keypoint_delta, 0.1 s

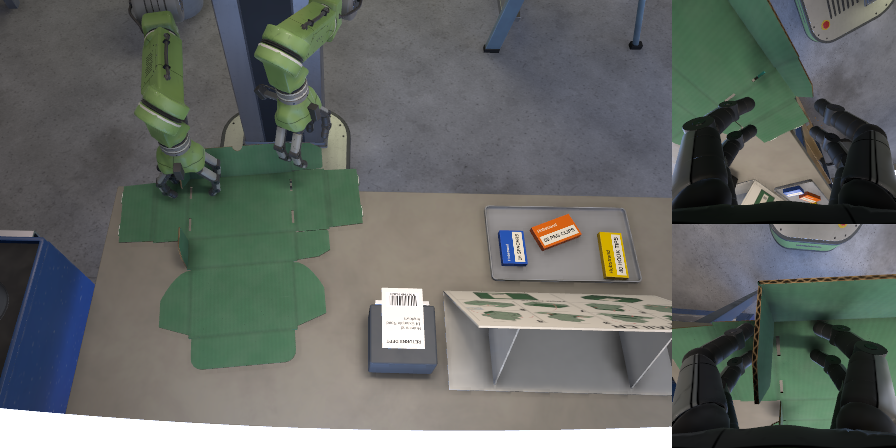R -313 1061 634, 0 100 -2, 100 0 7, 65, tips 18 -41 147, 18 40 145, -18 40 146, -18 -42 146. L -63 967 674, 11 99 -6, 51 0 86, 66, tips 19 41 146, 18 -41 146, -18 -41 147, -18 41 147. Base. Camera 1898, 0 89 45, 100 0 0

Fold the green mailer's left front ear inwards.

R500515501493499503502500503t500500500i500501501m500501501r500502501 L502501501499500507507500493i500500500m500500500r500500500 B500500500
